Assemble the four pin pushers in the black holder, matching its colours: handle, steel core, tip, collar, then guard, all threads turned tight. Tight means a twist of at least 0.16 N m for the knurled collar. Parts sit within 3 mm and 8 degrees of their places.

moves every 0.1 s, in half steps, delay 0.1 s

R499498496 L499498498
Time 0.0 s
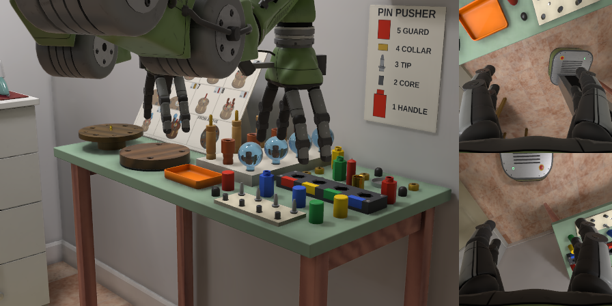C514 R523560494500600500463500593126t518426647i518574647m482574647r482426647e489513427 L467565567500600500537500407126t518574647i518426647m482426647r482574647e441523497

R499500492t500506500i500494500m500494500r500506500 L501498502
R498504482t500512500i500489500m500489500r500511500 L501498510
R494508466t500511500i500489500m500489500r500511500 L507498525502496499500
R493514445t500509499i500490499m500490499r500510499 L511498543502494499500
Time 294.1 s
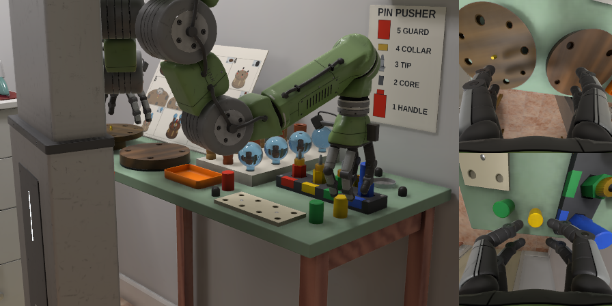C514 R557597552500600500563500578038t518473646i518527647m482526646r482473647e494556515 L427585677500600500577500437126t518574647i518426647m482426647r482574647e439547605

R499520498
R499526498
R498522501
R497514499t500502501i500497500m500498501r500504500
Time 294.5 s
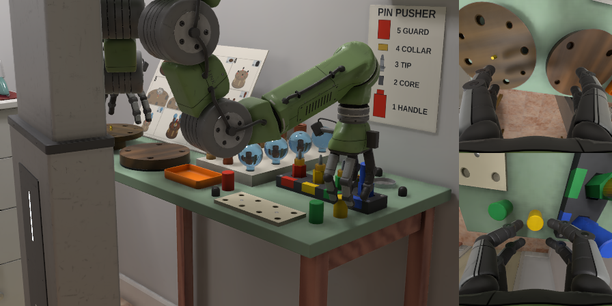C514 R558601552500600500563500578038t518473646i518527647m482526646r482473647e493557515 L427585677500600500577500437126t518574647i518426647m482426647r482574647e439547605

R499508498t500508501i500491500m500492501r500509500
R499504498t500506500i500494500m500495500r500505500
Rt500511496i500484495m500485495r500516495
Rt500523490i500467485m500468485r500532485
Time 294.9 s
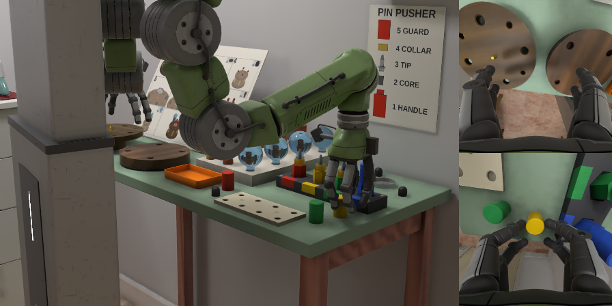C514 R557603552500600500563500578027t518479647i518521647m482521647r482479647e493558515 L427585677500600500577500437126t518574647i518426647m482426647r482574647e439547605

Rt500533482i500454471m500457472r500544471
Rt500534480i500453468m500466475r500534475
Rt501535480i500453468m500468477r500532477
hold
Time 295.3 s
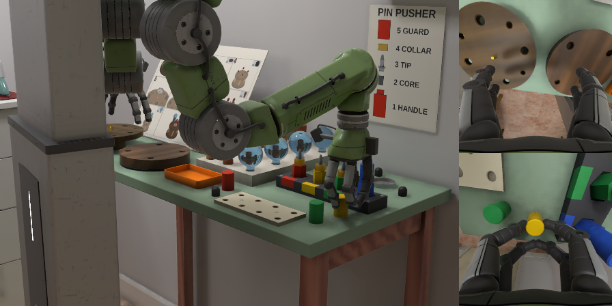C514 R557603552500600500563500578021t518481646i518518646m482505640r482496640e493558515 L427585677500600500577500437126t518574647i518426647m482426647r482574647e439547605

Rt500534481i500452468
hold
R499498498
R499490498
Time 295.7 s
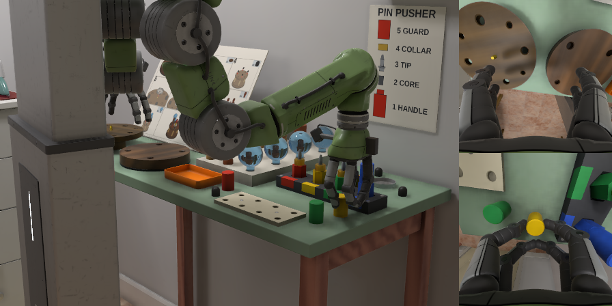C514 R557603552500600500563500578021t518482645i518519646m482505641r482496641e493558515 L427585677500600500577500437126t518574647i518426647m482426647r482574647e439547605

R498480501
R498464511500494500500
R496450525500490500500
R493442547500484500500
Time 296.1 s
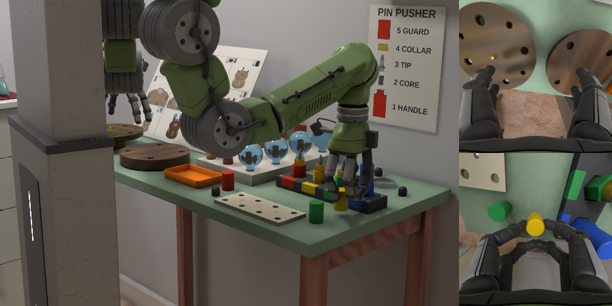C514 R557599554500600500561500579021t518482645i518519646m482505641r482496641e494557515 L427585677500600500577500437126t518574647i518426647m482426647r482574647e439547605

R492442568500480500500
R489448584500476500500
R488456591500474500500
R488464593501476502500
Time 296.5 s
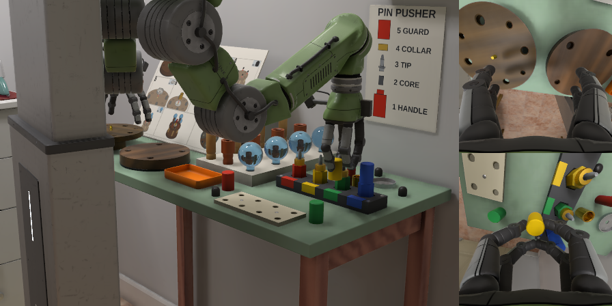C514 R556587568501600500549500587021t518482645i518519646m482505641r482496641e500551522 L427585677500600500577500437126t518574647i518426647m482426647r482574647e439547605

R488470587503480501500
R489478572502486499500
R491490554502490499500
R494510532
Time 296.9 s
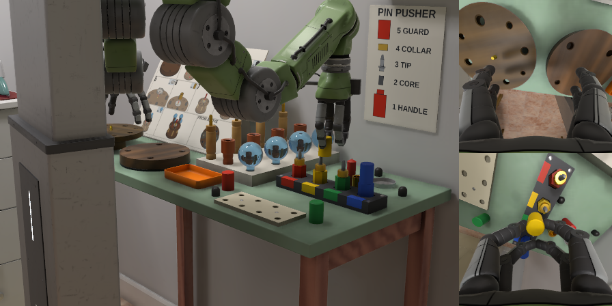C514 R553581587500600499535501594021t518482645i518519646m482505641r482496641e507546532 L427585677500600500577500437126t518574647i518426647m482426647r482574647e439547605

R498528511503498501500
R500528500
R501520496
R499512496
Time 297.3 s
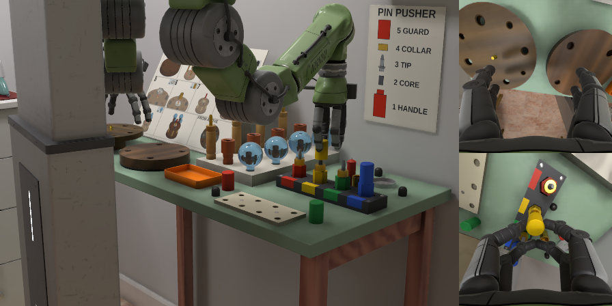C514 R553585592500600500533500594021t518482645i518519646m482505641r482496641e508549535 L427585677500600500577500437126t518574647i518426647m482426647r482574647e439547605

hold
hold
hold
hold
hold
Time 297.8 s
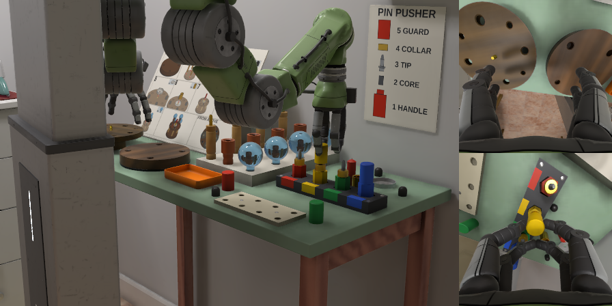C514 R553586592500600500533500594021t518482645i518519646m482505641r482496641e507550535 L427585677500600500577500437126t518574647i518426647m482426647r482574647e439547605

R501498496
hold
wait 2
R499500498
R497502499
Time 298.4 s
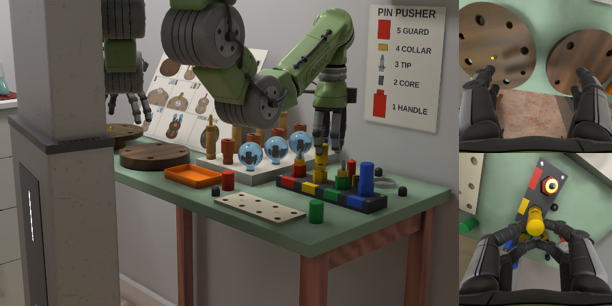C514 R553586591500600500533500594021t518482645i518519646m482505641r482496641e507550534 L427585677500600500577500437126t518574647i518426647m482426647r482574647e439547605

R497506497
R499508496
R499508498e498498501
R499510498e498498501
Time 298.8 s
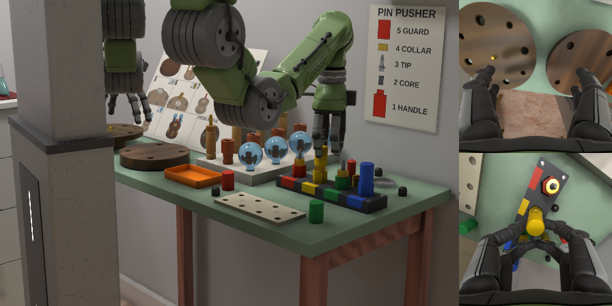C514 R553588591500600500533500594021t518482645i518519646m482505641r482496641e507551534 L427585677500600500577500437126t518574647i518426647m482426647r482574647e439547605

R499512496e497504499
R499514496e497506497
R499516496
R499516496
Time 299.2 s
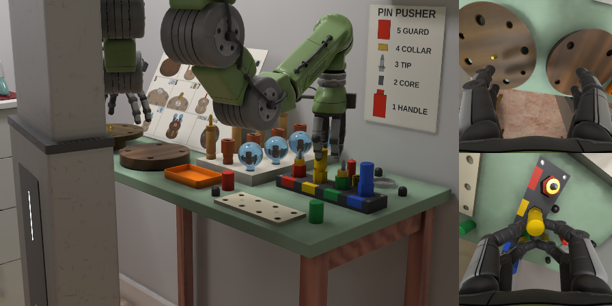C514 R552590591500600500533500594021t518482645i518519646m482505641r482496641e507551534 L427585677500600500577500437126t518574647i518426647m482426647r482574647e439547605

R499514496
R499514496
R499514496
R499518496
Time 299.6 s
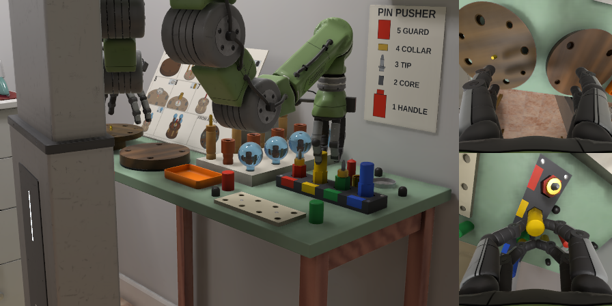C514 R552591591500600501533499594021t518482645i518518646m482505641r482496641e507551533 L427585677500600500577500437126t518574647i518426647m482426647r482574647e439547605

R499522496497500499500
R498526494
R498530494
R500534494
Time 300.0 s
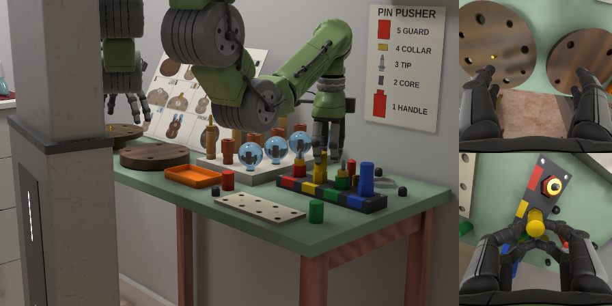C514 R552592591500600501533499594021t518482645i518518645m482505641r482496641e507552533 L427585676500600500577500437126t518574647i518426647m482426647r482574647e439547605

R500538494
R498542494
R504502501500500500500
hold
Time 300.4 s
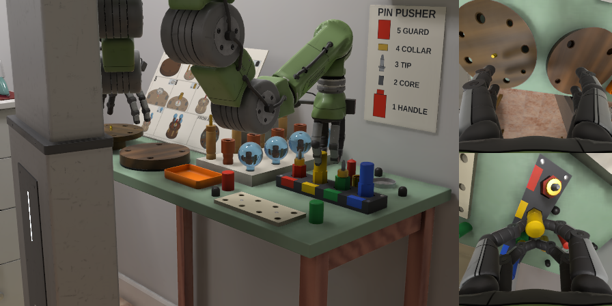C514 R552592592500600502533498595021t518481645i518518645m482505641r482496641e507552534 L426585676500600500577500437126t518574647i518426647m482426647r482574647e439547605

hold
hold
hold
hold
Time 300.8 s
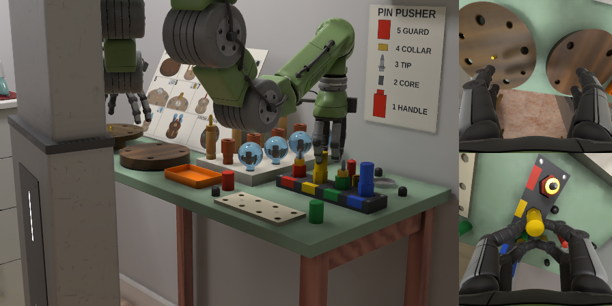C514 R553591592499600502532499595021t518481645i518518645m482505641r482496641e507552534 L427585677500600500577500437126t518574647i518426647m482426647r482574647e439547605

hold
L502500499
hold
hold
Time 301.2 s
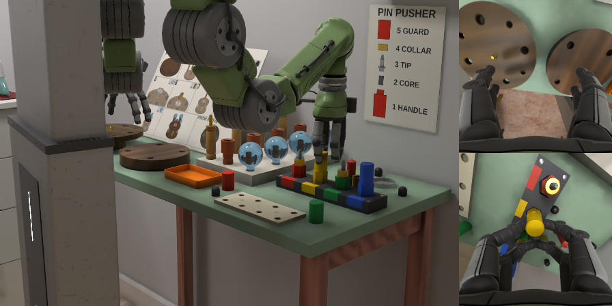C514 R553591592499600502532498595021t518481645i518518645m482505641r482496641e507552534 L427585677500600500577500437126t518574647i518426647m482426647r482574647e439547605

R499504496497500499500
R498502494495500498500
R499496496
R499492496
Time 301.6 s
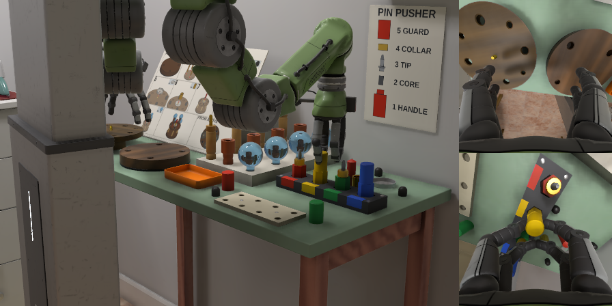C514 R553591592500600500532500595021t518481645i518518645m482505641r482496641e507551534 L427585677500600500578500437126t518574647i518426647m482426647r482574647e439547605

hold
hold
hold
hold
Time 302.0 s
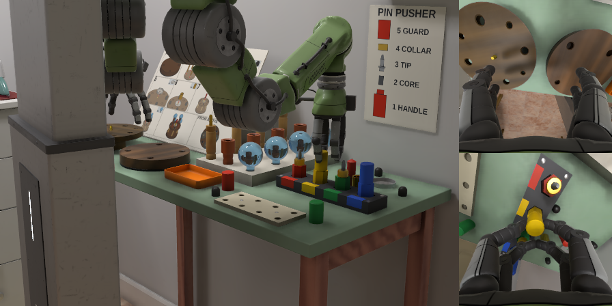C514 R553590591501600499532500595021t518481645i518518646m482505641r482496641e507551534 L427585677500600500577500437126t518574647i518426647m482426647r482574647e439547605

R497500499
R497502499503500501500
R499506498
R499508498
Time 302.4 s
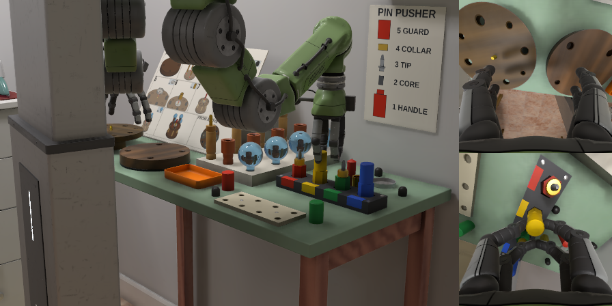C514 R552591592500600500532500595021t518481645i518518646m482505641r482496641e507551534 L427585677500600500577500437126t518574647i518426647m482426647r482574647e439547605

R499508496
R499510496
hold
hold
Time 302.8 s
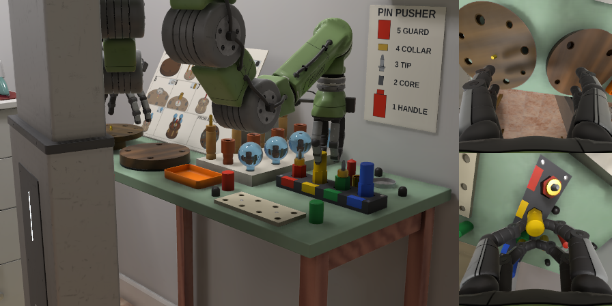C514 R552591592500600501532499595021t518481645i518518645m482505641r482496641e507552534 L427585677500600500577500437126t518574647i518426647m482426647r482574647e439547605

R499504498498498501500t500527487i500462479m500475484r500525484
R499500498498496501500t500510497i500485495m500491496r500509496
R499500498t500499500i500500501m500500501r500500501
R499500496t500499500i500501500m500501500r500499500
Rt500499499i500501499m500501499r500499499
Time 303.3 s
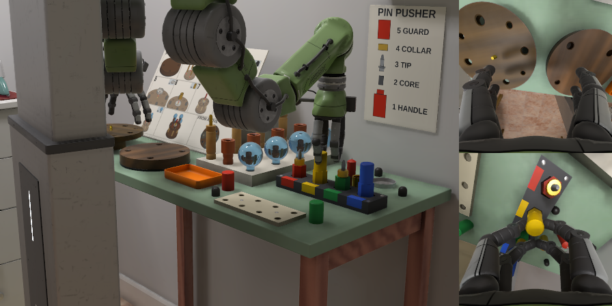C514 R552591592499600500531500595024t518480646i518519646m482506642r482494642e507551534 L427585677500600500577500437126t518574647i518426647m482426647r482574647e439547605

R499500496t500499499i500502499m500501499r500499499
R499496496500502500500t500495500i500505500m500508501r500492501
R499488496500504500500t500493501i500506501m500514503r500486503
R498474494t500495501m500514504r500485504
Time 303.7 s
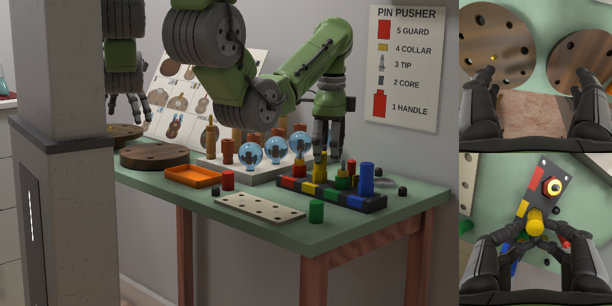C514 R552591592499600500531500595029t518477645i518522646m482509642r482491642e507551534 L427585677500600500578500437126t518574647i518426647m482426647r482574647e439547605

R499460490t500499501m500511503r500488503
R496464472500498500500m500507502r500493502
R492480448500496500500r500496501
R487498426500492500500
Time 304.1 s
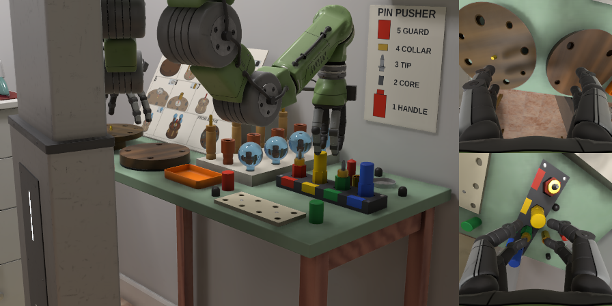C514 R552584589500600500532500595038t518473646i518527646m482524646r482476646e506548532 L427585677500600500577500437126t518574647i518426647m482426647r482574647e439547605

R486512412500490500500
R486522405500490500500r500499500
R485528403500488500500
R484532406498488501500m500501500
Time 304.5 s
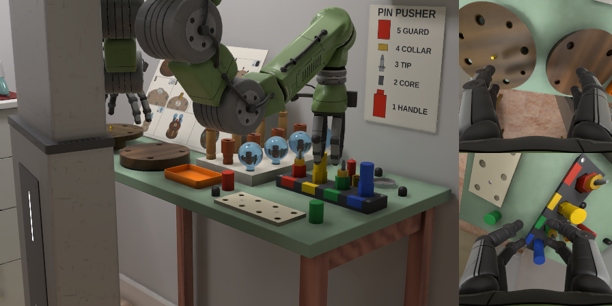C514 R549586571500600501525499597038t518473646i518527646m482526646r482474646e497550520 L427585677500600500578500437126t518574647i518426647m482426647r482574647e439547605

R485534410498490501500
R489532426497492499500
R490528440497494499500
R493524462
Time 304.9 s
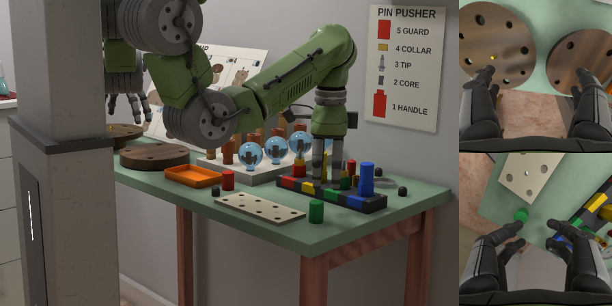C514 R546593552500600501517499598038t518473646i518527646m482526646r482474646e486553510 L427585677500600500577500437126t518574647i518426647m482426647r482574647e439547605

R497518480
R499508492
R499502496500498500500
hold
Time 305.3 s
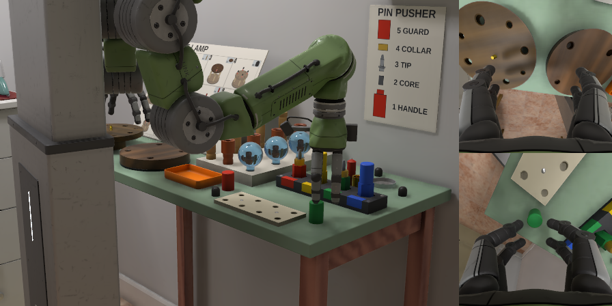C514 R545597547500600500516500599038t518473646i518527646m482526646r482474646e482554508 L427585677500600500577500437126t518574647i518426647m482426647r482574647e439547605

R500500500500500500500
hold
R499506498
R501512497
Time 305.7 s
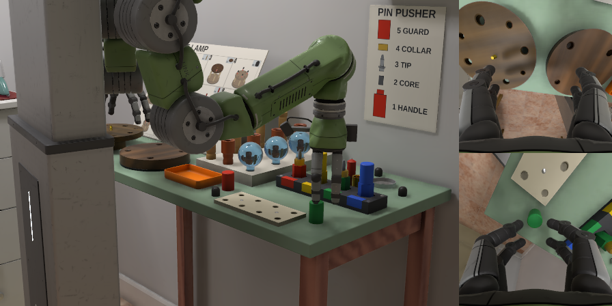C514 R545597547500600500516500599038t518473646i518527646m482527646r482474646e482554508 L427585677500600500577500437126t518574647i518426647m482426647r482574647e439547605

R502520499
R499526498
R499522498
R499514498t501503500i500497500m500498500r500502500
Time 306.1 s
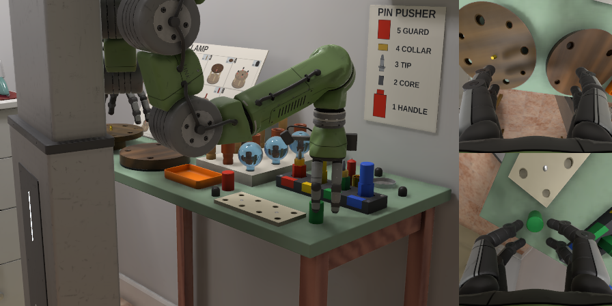C514 R545602546500600500516500599038t518473646i518527646m482527646r482474646e481555508 L427585677500600500577500437126t518574647i518426647m482426647r482574647e439547605

R499508498t501508500i500492500m500493500r500508500
R499504498t500506500i500495500m500495500r500505500
Rt500509497i500486496m500486496r500514496
Rt500521491i500469486m500470486r500530486
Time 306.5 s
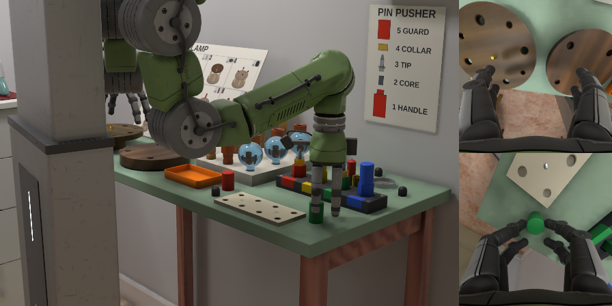C514 R545603546500600500516500599027t518479647i518522647m482521646r482479646e481555507 L427585677500600500577500437126t518574647i518426647m482426647r482574647e439547605

Rt500532482i500455472m500458473r500542473
Rt500534481i500454470m500466477r500534477
Rt500535480i500454469m500470480
Rt500534481r500530480
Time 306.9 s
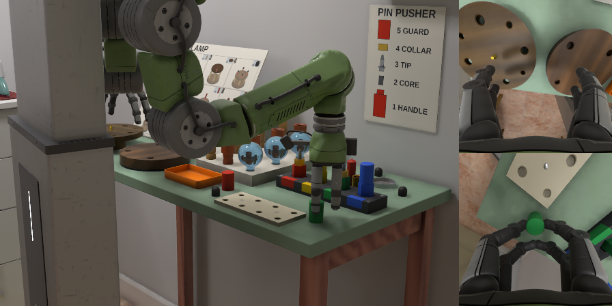C514 R545603546500600500516500599021t519482645i518519645m482505640r482495640e481555507 L427585677500600500577500437126t518574647i518426647m482426647r482574647e439547605

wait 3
R500500500
hold
R500500500
hold
hold
R500490500500498500500
R501478504500496500500
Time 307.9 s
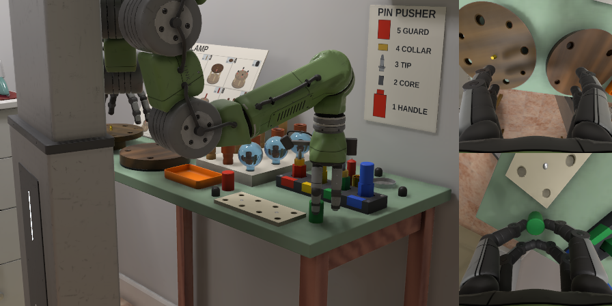C514 R545603547500600500515500599021t519482645i518519645m482505640r482496640e481556507 L427585677500600500577500437126t518574647i518426647m482426647r482574647e439547605

R509462518500488500500
R516450535500480500500
R526448555500472500500
R532450567500466500500
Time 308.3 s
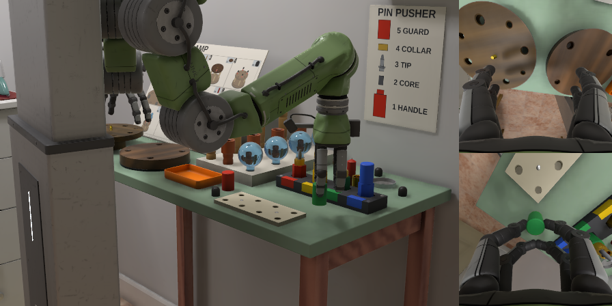C514 R548594552500600500504500600021t519482645i518519645m482505640r482496640e485554510 L427585676500600500577500437126t518574647i518426647m482426647r482574647e439547605

R536456572500462500500
R535460575500462500500
R535464575500464500500
R535466575502466499500
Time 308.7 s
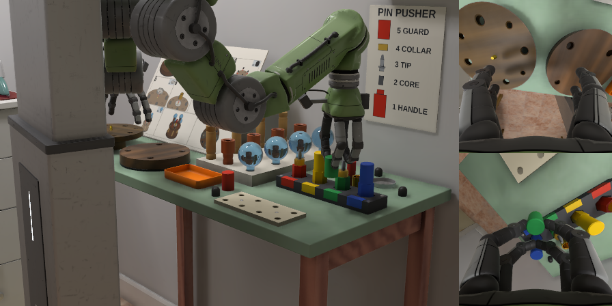C514 R556585569500600499476501597021t519482645i518519645m482505640r482496640e499548520 L427585677500600500577500437126t518574647i518426647m482426647r482574647e439547605

R530472566502472499500
R525484553502480499500
R516504533502488499500
R507522513502494499500e501494504 Le500502500
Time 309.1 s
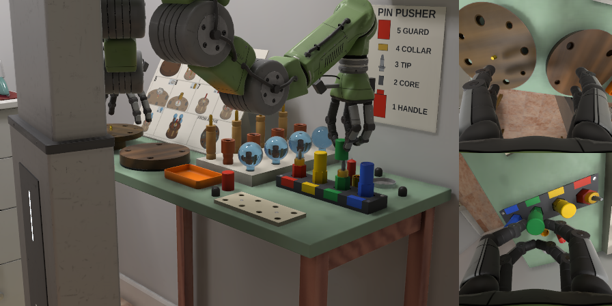C514 R562581583500600499458500591021t519482645i518519645m482505640r482496640e509543531 L427585677500600500577500437126t518574647i518426647m482426647r482574647e439547605

R501528502
R499524498
R499514498
hold
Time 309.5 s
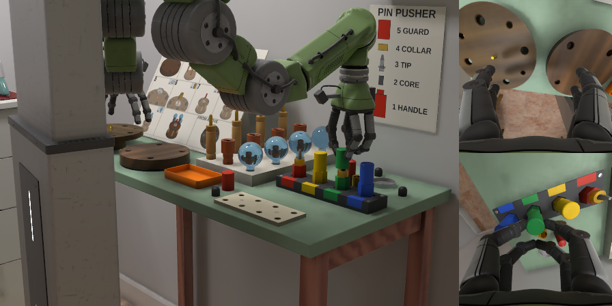C514 R563586584500600500456500590021t519482645i518519645m482505640r482496640e510543532 L427585677500600500578500437126t518574647i518426647m482426647r482574647e439547605

hold
hold
R499498496
hold
R499498496
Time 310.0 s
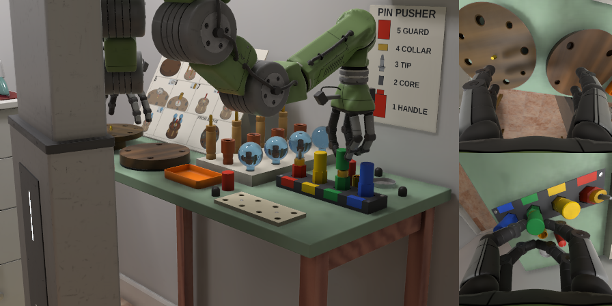C514 R563587584500600500456500590021t519482645i518519645m482505640r482496640e509544532 L427585677500600500577500437126t518574647i518426647m482426647r482574647e439547605

R498498494
hold
hold
hold
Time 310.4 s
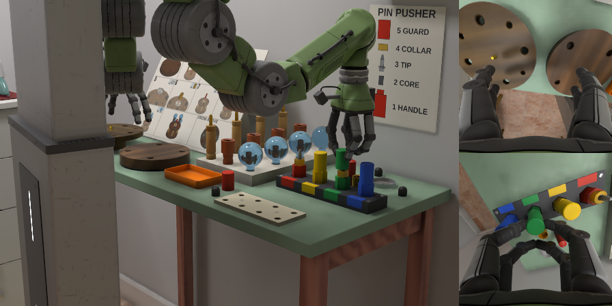C514 R563586583500600500456500590021t519482645i518519645m482505640r482496640e509544531 L427585677500600500577500437126t518574647i518426647m482426647r482574647e439547605

R501500497
R501502497
R501506497
R501508497
R499508498
R499510496
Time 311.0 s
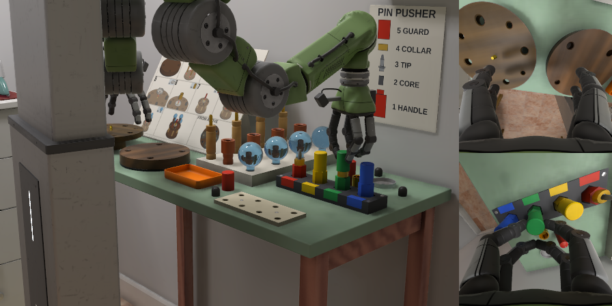C514 R563588583500600500457500590021t519482645i518519645m482505640r482496640e509544531 L427585677500600500577500437126t518574647i518426647m482426647r482574647e439547605

R499512496
R499514498
R499516498
R497514497
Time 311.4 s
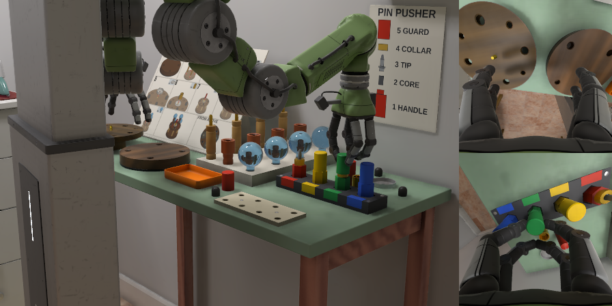C514 R563589583500600500456500590021t519482645i518519645m482505640r482496640e509545531 L427585677500600500577500437126t518574647i518426647m482426647r482574647e439547605

R497514497
R499514496
R499516496
R497520497
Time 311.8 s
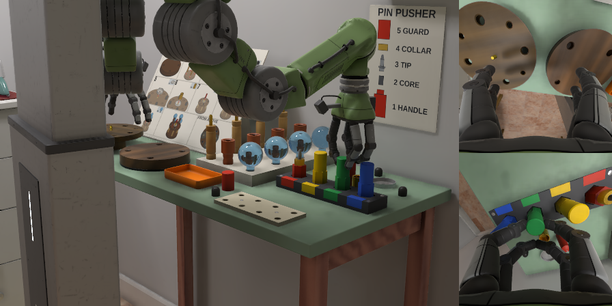C514 R563591583500600500456500590021t519482645i518519645m482505640r482496640e509546531 L427585677500600500577500437126t518574647i518426647m482426647r482574647e439547605

R497524497
R496528495
R496532495
R496536495
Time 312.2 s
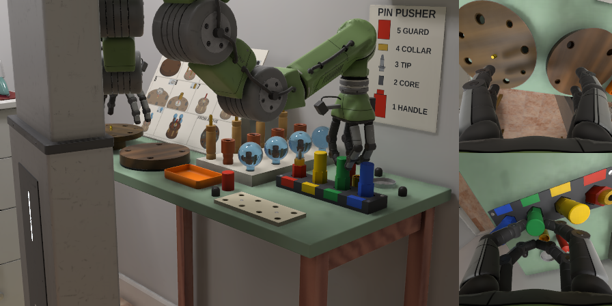C514 R563592583500600500456500590021t519482645i518519645m482505640r482496640e509546531 L427585676500600500577500437126t518574647i518426647m482426647r482574647e439547605

R496538495
R496542495
R504502501
Ri500455472
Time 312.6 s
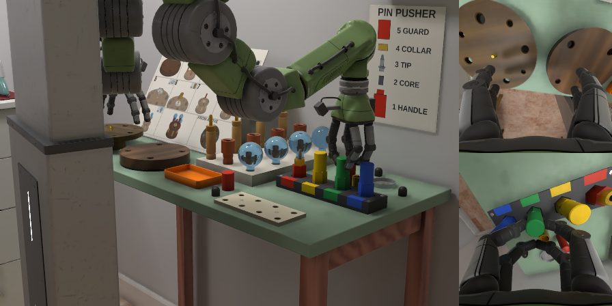C514 R563592584500600500456500590021t519482644i518518644m482505640r482496640e510546532 L426585676500600500577500437126t518574647i518426647m482426647r482574647e439547605

hold
hold
hold
hold
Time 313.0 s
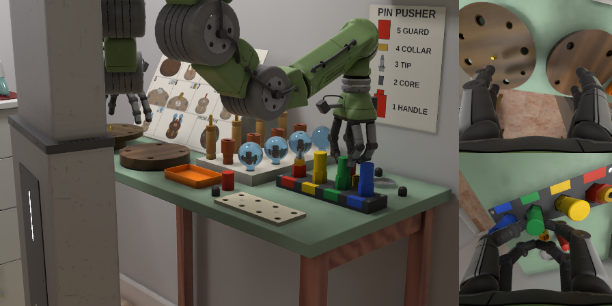C514 R564591584500600500456500590021t519481645i518518644m482505640r482496640e510546532 L427585677500600500577500437126t518574647i518426647m482426647r482574647e439547605

hold
hold
hold
R496506495502500499500
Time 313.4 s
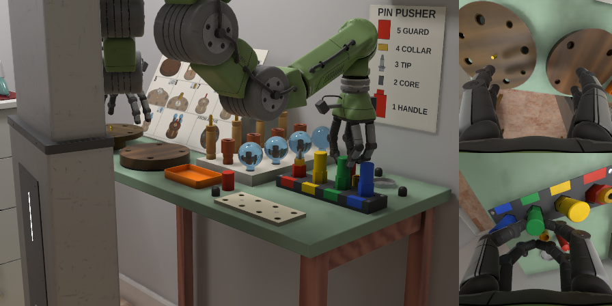C514 R564591584500600500456500590021t519481645i518518644m482505640r482496640e510546532 L427585677500600500577500437126t518574647i518426647m482426647r482574647e439547605

R494502494
R494498494
R497494497i500454470
R499492498
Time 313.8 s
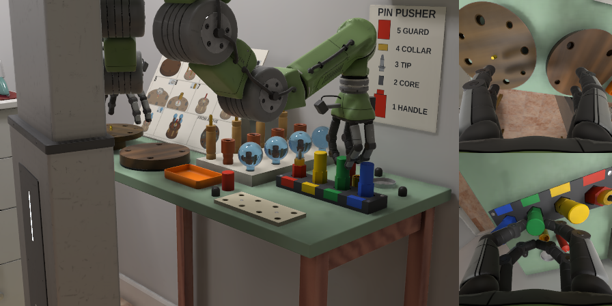C514 R563591583500600500456500590021t519482645i518519645m482505640r482496640e509546531 L427585677500600500577500437126t518574647i518426647m482426647r482574647e439547605

R499494498
hold
hold
hold
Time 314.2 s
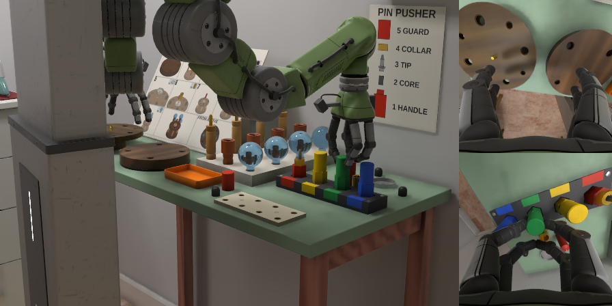C514 R563590583500600501456500590021t519482645i518519645m482505640r482496640e509546531 L427585677500600500577500437126t518574647i518426647m482426647r482574647e439547605

L499500498
hold
R500500500
hold
hold
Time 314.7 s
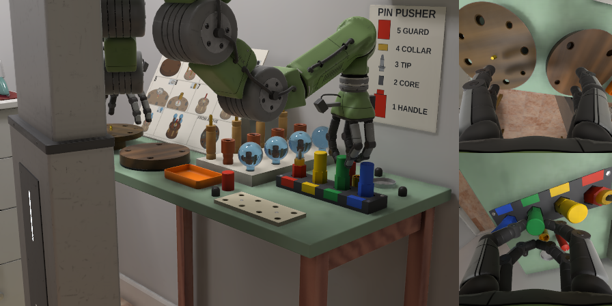C514 R563590583500600501456500590021t519482645i518519645m482505640r482496640e509546531 L427585677500600500577500437126t518574647i518426647m482426647r482574647e439547605

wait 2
R499500496
R499504496
R499508498
R499508498
R499508498
